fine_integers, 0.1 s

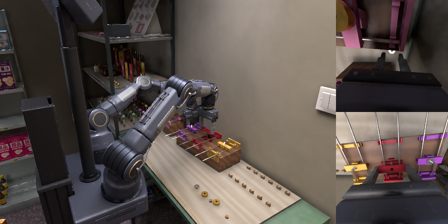R 601 10 958, 0 0 -100, -9 100 0, 76. L 662 240 868, 0 0 -100, 100 0 0, 37. Base. Camera -138 -882 1522, 45 81 -37, 87 -50 -2
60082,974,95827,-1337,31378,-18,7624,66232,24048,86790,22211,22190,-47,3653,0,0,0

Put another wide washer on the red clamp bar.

60197,943,95702,-1406,31381,-24,6652,66161,24015,85309,22214,22193,-54,3653,3,2,0
